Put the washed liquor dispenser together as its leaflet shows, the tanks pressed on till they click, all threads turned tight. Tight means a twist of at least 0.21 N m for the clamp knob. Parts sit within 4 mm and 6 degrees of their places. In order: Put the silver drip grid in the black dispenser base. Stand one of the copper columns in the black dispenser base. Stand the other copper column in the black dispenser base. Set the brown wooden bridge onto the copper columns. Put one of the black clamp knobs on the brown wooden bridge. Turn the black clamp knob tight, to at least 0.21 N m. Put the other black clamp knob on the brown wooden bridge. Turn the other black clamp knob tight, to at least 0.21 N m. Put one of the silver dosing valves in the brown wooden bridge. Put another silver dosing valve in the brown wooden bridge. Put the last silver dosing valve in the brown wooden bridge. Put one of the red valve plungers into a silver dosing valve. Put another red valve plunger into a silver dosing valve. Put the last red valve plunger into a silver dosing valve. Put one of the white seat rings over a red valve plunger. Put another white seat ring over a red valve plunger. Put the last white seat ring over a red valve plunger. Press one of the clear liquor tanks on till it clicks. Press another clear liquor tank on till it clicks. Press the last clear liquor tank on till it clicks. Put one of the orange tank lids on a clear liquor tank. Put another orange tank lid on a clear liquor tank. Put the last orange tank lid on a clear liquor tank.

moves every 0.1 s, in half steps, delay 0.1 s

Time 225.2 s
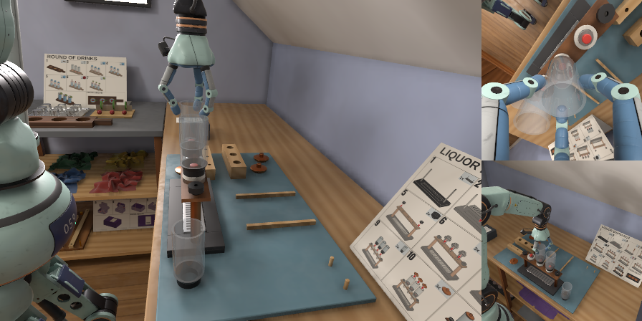C525 R476542405500600500594500535050t500468646i529517646m471517646e398443392

R500516500
R500522500
R500528500
R500518500
R498506500
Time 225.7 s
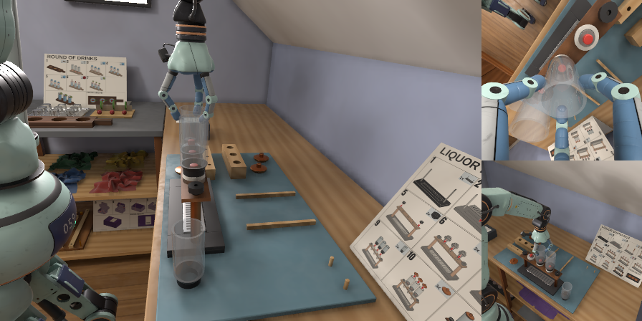C525 R476545405501600500594499535050t500468645i529517646m471517645e400443392

R498498500
R498492500
R500490500
hold
R500498500
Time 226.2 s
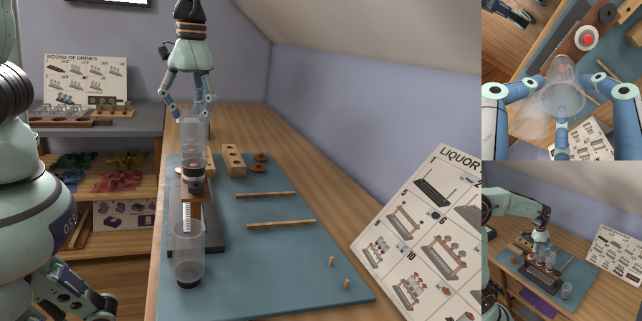C525 R476544405500600500594500535050t500467645i529517646m471517645e399443392

hold
R500500500500498500500t500523491i471483485m529483485
R500504500500496500500t500508498i489494497m511494497
R500506500500496500500t500499500i501500500m499500500
R500504500500496500500t500497500i503501500m498502500
R500498500t500495500i504502500m497502500
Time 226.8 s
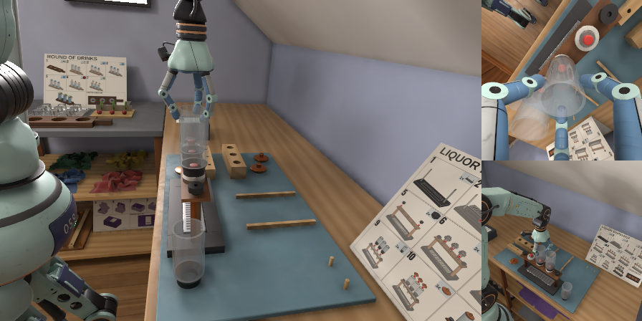C525 R476544405500600500593500537053t500466646i529518646m470517646e399443392

R500476500500502500500t500482500i516509500m485509500
R500452496500506500500t500483501m485509500
R500438480500506500500t500488501i511506500m489507500
R503436457
R510454422500504500500
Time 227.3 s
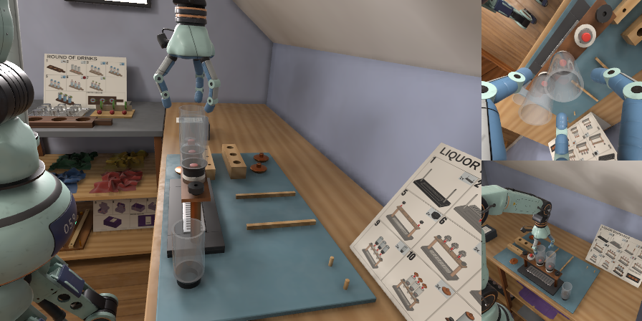C525 R476536403501600500594499535087t500448646i544526646m456526646e395442392

R512474392500506500500
R513494378500508502500
R515510376498508500500
R515530378496510500500
R514550386498510500500
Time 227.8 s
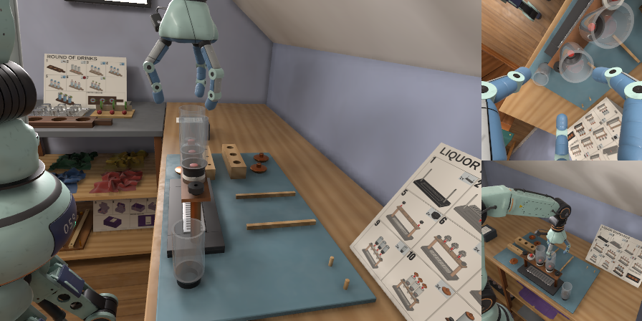C525 R479530376500600501596499530088t500448647i545526646m455526646e397443391

R510580406498510500500
R506604429498510500500
R505618455498508500500
R503624474498506500500
R501612488498504498500
